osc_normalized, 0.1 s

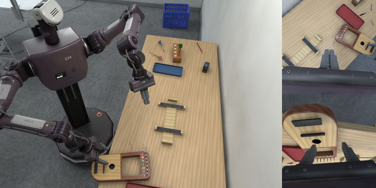R 619 -22 870, 28 49 -82, -87 49 -1, 67. L 593 240 1102, 48 -4 -87, -8 -100 0, 1. Camera 1104 -138 1879, -55 37 -75, 56 83 1

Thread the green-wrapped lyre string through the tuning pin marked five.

[0.000, 0.000, 0.000, 0.000, 0.000, 0.000, -0.22, 0.000, 0.000, 0.000, 0.000, 0.000, 0.000, 0.93]
